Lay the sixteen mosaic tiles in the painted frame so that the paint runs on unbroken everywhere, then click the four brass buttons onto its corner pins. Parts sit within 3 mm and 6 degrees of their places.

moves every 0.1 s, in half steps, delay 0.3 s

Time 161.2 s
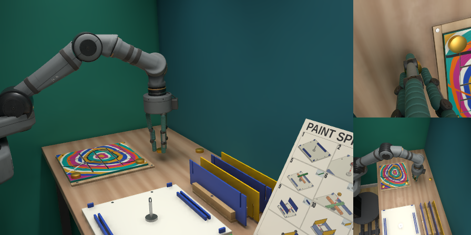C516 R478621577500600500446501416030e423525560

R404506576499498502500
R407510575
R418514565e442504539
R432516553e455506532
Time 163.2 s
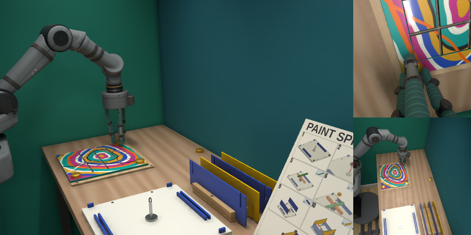C516 R439626609500600500446500416030e399522578

R500506500
R500510500
R500514500
R500518500
R500522500
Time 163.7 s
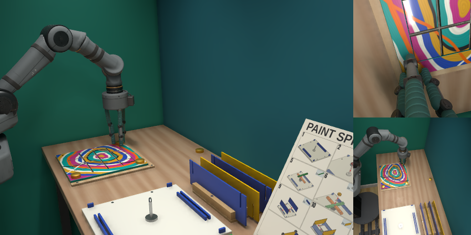C516 R439627609500600500446500416030e399522578

R500528500
R500532500
R500532500
R500532500
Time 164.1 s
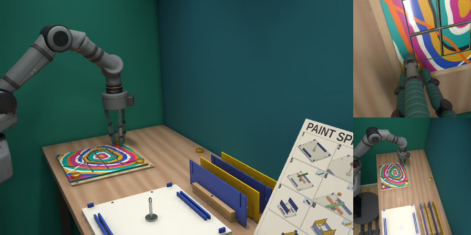C516 R439627609500600500446501416030e399523579

R503504503
R502504501
R502504501500500500500
hold
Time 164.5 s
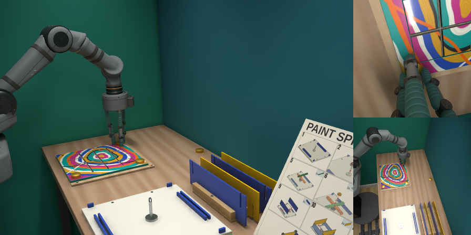C516 R439628609500600500447500416030e399523579

hold
hold
R500500500
R498498499
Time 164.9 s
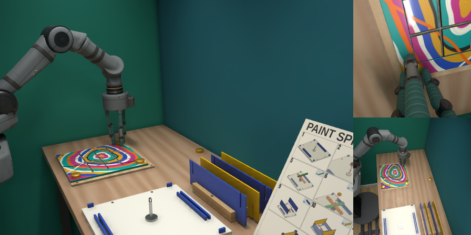C516 R439628609500600500446500416030e399523579

hold
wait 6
R500500500500500500516
hold
R500500500
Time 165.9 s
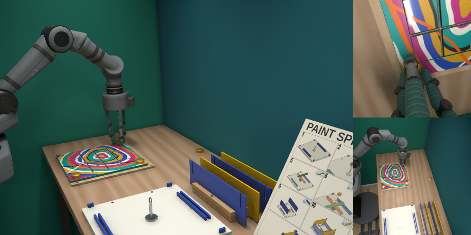C516 R439628609500600500446500416030e399523579

hold
hold
R500500500
hold
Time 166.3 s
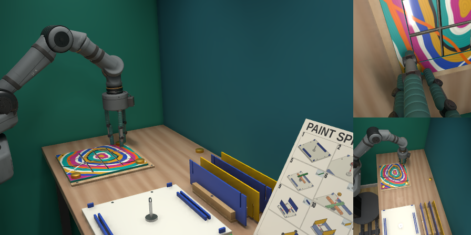C516 R439628609500600500446500416046e399523579

hold
R500492500
R501484498
R507478498502500499500
R516474496502498499506
R540466491507496498500
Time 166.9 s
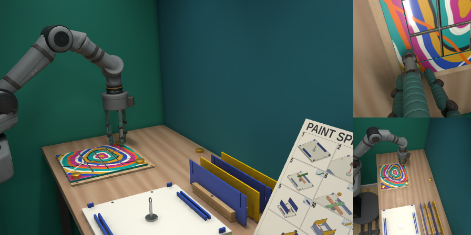C516 R439627609500600500446500416046e399522578

R567464484511494497500
R590472477516492496500
R603482476519490493500
R609490476519490493500
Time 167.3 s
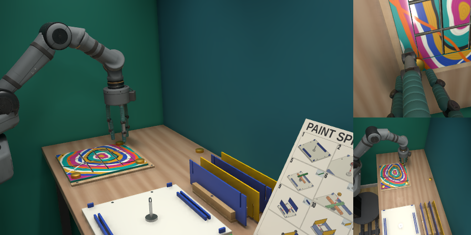C516 R445620607502600504448504414052e402520574

R609494476519490493500
R610498474519490491500
R610500472520492489500
R610504474520492489500
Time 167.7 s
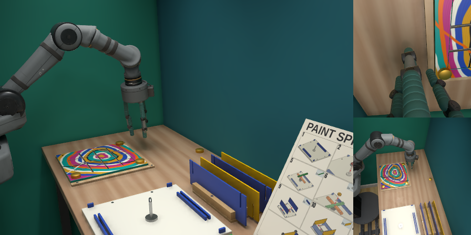C516 R465616603505599515454515412052e412521567

R610508474520490489500
R610512474520490489500
R607512476520492489500
R594516480517494491500
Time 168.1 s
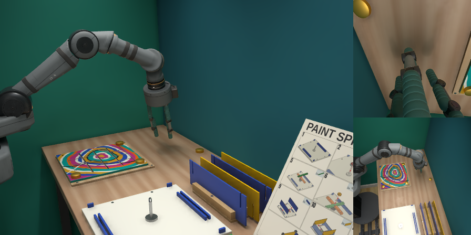C516 R492617596510595531463532413052e433531555

R578518484515494492500
R551520490511496493500
R526520495
R508512502
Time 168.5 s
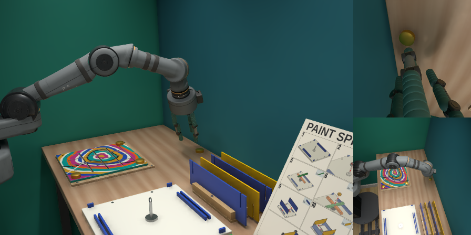C516 R511619591513590541470543415052e445541547

hold
R502500501
hold
hold
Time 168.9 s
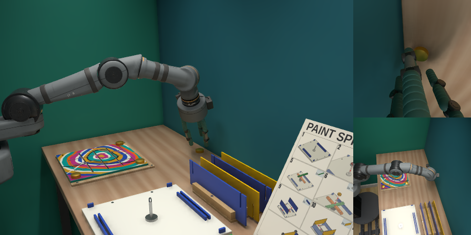C516 R518623589514588546473548416052e451549543

R500512500
R500522500
R500526500
R499522502
R499514502
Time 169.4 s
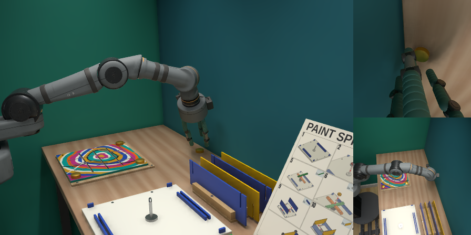C516 R518625589515588546473548417052e451550544

R499508502
R500504500
hold
R500500500500500500483
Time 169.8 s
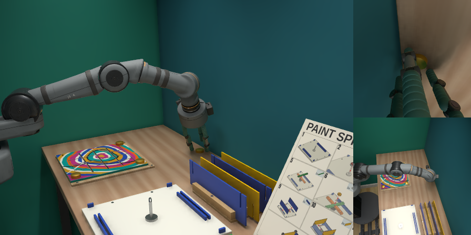C516 R519629590515588546473548417052e451552544

hold
hold
hold
hold
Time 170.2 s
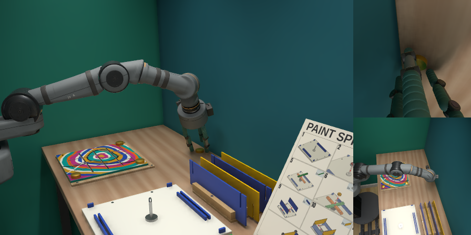C516 R519629590515588546473548417051e451552544

hold
hold
hold
R500494500
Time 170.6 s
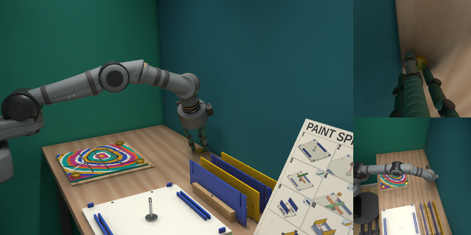C516 R519629590515588546473548417038e451552544

R500486500
R492478500500498500500
R481472501500496500500
R454464499500490500500e469452507
R426460497500482500500
R399464497500476500500
